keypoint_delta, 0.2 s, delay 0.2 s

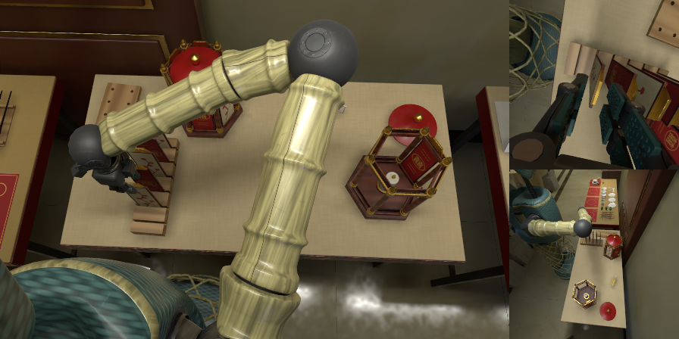R -337 970 321, -1 100 1, 9 -1 100, 28. Base. Camera 1252, -1 94 34, 100 1 0

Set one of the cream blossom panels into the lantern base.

R500518499500500500498500500 B500500500
